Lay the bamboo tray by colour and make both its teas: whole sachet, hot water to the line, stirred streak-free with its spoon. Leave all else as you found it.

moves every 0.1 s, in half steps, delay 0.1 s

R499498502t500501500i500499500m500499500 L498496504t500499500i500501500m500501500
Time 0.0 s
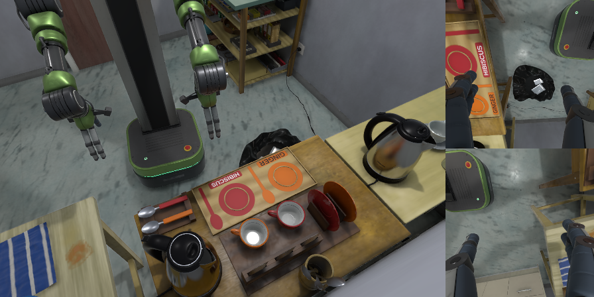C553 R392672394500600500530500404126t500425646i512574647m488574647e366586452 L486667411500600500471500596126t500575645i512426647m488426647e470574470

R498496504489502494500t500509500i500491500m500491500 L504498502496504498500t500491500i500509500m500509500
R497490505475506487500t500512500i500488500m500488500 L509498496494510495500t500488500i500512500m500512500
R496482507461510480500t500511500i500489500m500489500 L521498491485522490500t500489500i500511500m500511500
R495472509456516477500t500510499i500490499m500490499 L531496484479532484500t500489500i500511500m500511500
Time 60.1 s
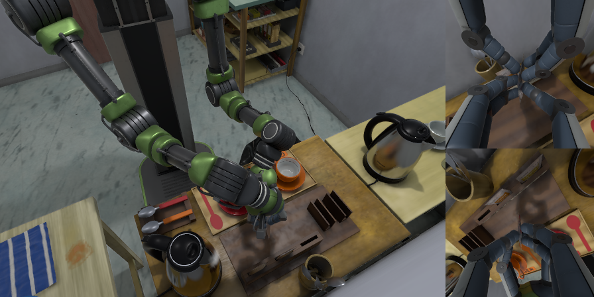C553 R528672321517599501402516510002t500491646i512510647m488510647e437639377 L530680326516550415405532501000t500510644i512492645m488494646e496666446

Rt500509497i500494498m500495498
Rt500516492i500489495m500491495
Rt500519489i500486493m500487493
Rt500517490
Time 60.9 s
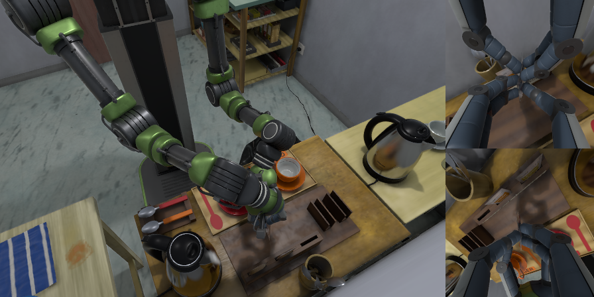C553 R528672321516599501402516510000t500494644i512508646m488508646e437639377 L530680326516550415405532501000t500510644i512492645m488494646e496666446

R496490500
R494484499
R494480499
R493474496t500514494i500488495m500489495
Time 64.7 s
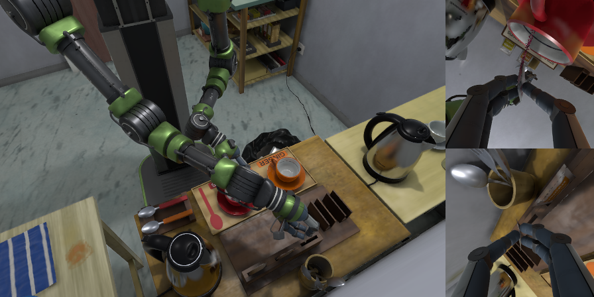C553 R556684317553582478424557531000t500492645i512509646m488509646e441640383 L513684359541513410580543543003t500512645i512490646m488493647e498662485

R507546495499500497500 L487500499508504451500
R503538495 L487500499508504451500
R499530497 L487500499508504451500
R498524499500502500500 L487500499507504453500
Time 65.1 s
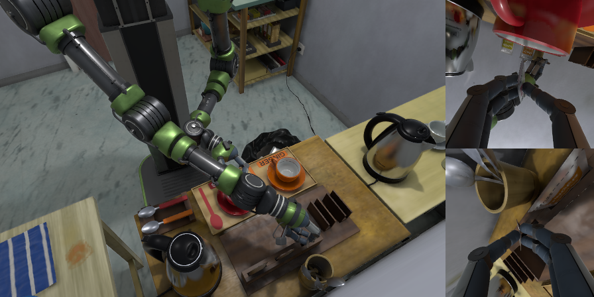C553 R558692316554581477425559532000t500492645i512509646m488509646e445635381 L511684359542506409589517542003t500512645i512490646m488493647e499663483

R497514501 L489500498505502459500
L491500499504502465500
hold
hold
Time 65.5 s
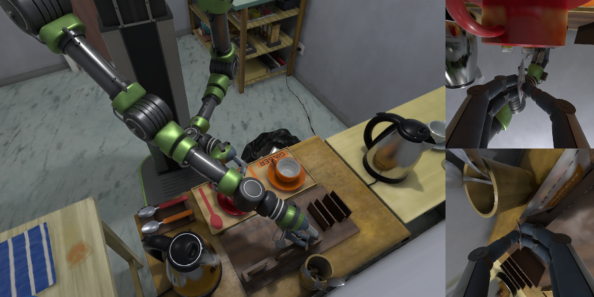C553 R559696316554581477426559532000t500492645i512509646m488509646e447632380 L509684359541499409591493541003t500512645i512490646m488493647e499664481

hold
hold
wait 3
Rt500501499i500499499m500498499 L499496502498500508500
Rt500501500i500499500m500499500 L501492503496500519500
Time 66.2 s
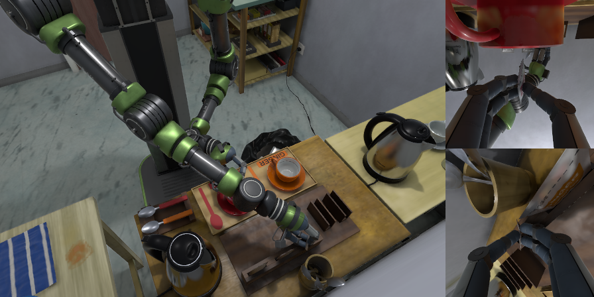C553 R559696316554581477426559532000t500492645i512509646m488509646e447632380 L509684359540498409591489540003t500512645i512490646m488493647e499664481

Rt500498500i500502500m500502500 L505486503490500536500
R496496502t500497500i500503500m500503500 L509482505487498550500
R493486505t500496500i500504500m500504500 L513480505484498563500
R489474507t500492500i500507500m500507500 L516478505483498569500
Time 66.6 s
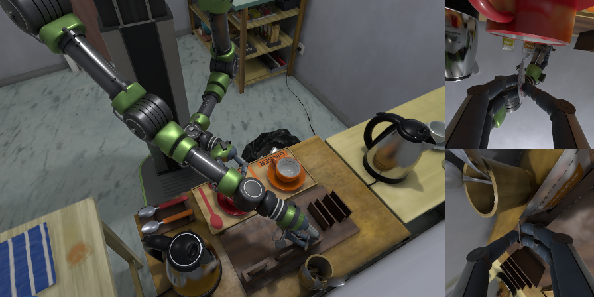C553 R559696316554581477426559532004t500490645i512511647m488510647e447632380 L510682359541501409591510541003t500512645i512490646m488494647e499663482

R484464511501496503500i500505500 L522480501487498569500
R480458518502494508500 L530486497492496565500
R475456523505494515500 L537490492497496561500
R466444538508490526500t500499500 L557496482504496565500
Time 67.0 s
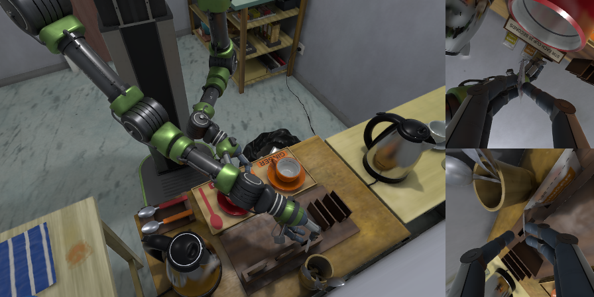C553 R557690318552582479423557531017t500483645i512516647m488516647e443637382 L515680359540511409579547540003t500512645i512490646m488494647e497662487

R457426554513486538500 L579502472510496573500
R443412569514480548500 L596504466515498581500
R431404573512476551500 L604506461516498584500
R412422562498464543500 L607506461518500585500
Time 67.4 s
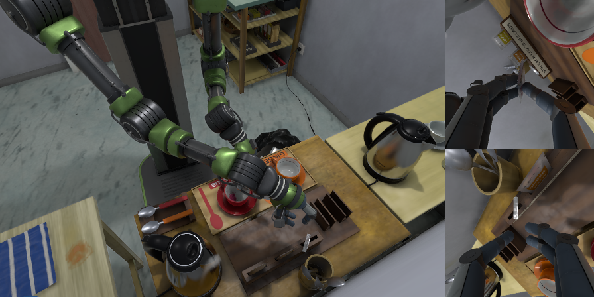C553 R549679327536593488411538527018t500482645i512517647m488517647e441641385 L528681354533532411552572546003t500512645i512490646m488494647e488664482

R394446542480450526500 L607508461519500583500
R381472525466438510500 L602524460522500580500
R375486515459432499500 L595544461526498573500
R374492510455432494500 L570574467530498555500
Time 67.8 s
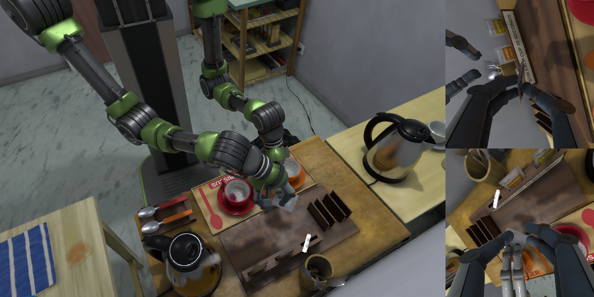C553 R532670334525596485403525498018t500482645i512517647m488517647e435647387 L546685348513553416514582555003t500512645i512490646m488494647e490667458

R375494508454432492500 L545594475532498533500
R375494508452434488500 L518596485527500513500
R372494508450434487500 L505582491520500505500
R368496508449436484500 L499564497512500500500
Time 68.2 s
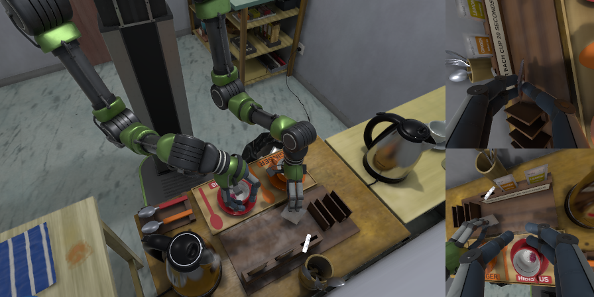C553 R511669334538588471413523456018t500482645i512517647m488517647e417658394 L553700343502568427498573568003t500512645i512490646m488494647e502665442

R364496506449438480500 L498550499
R361496504450440475500 L497534501
R358496505450444471500
R363496505451452469500 Lt500497499i500500501m500502499
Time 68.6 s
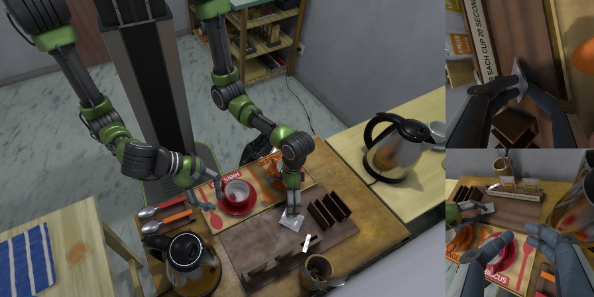C553 R489668335558573464437513424018t500482645i512517647m488517647e400664403 L553708343502570429498571570003t500512645i512490646m488493647e502664440

R374496505456460468500
R399496506464470470500
R426496503475478476500 Li500501499
R457498502484488484500
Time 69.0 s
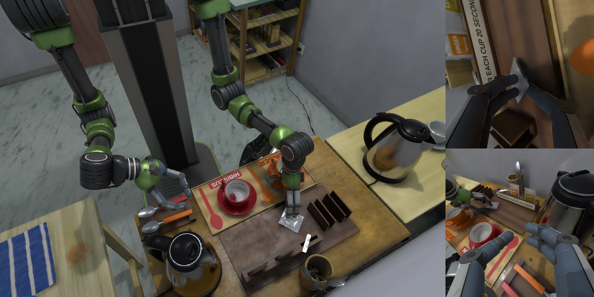C553 R469667336577553464457502410018t500482645i512517647m488517647e389667414 L553708343502570429498571570005t500513645i512489647m488493647e502664440

R478498501
R492498502498498496500
R497498501
hold
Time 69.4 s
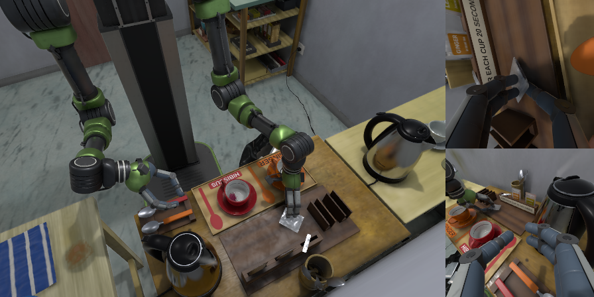C553 R465667336581547465460500408018t500482645i512517647m488517647e387667417 L553708343502570429498571570005t500513645i512489646m488493647e502664440

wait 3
R501500503 L502500501
hold
hold
R500500500
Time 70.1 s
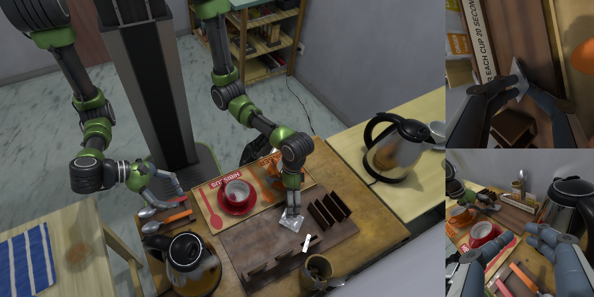C553 R466667336581547465460500408018t500482645i512517647m488517647e387667417 L553709343502570429498571570005t500513645i512489646m488493647e502664440

hold
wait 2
Lt500498499i500501500m500502499
Lt500499500i500501500m500501500
Lt500501500i500499500m500499500
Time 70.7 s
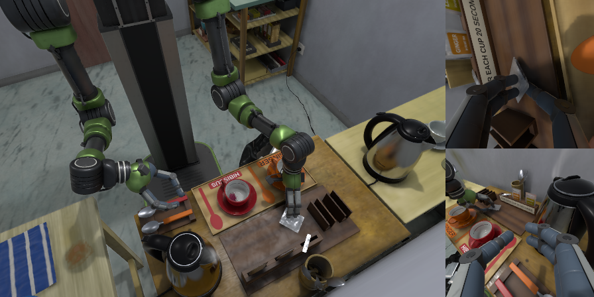C553 R466667336581547465460500408018t500482645i512517647m488517647e387667417 L554709343502570429498571570005t500513645i512489646m488493646e502664440

Lt500503500i500497500m500497500
Lt500504500i500495500m500496500
Lt500506500i500493500m500491500
Lm500490500
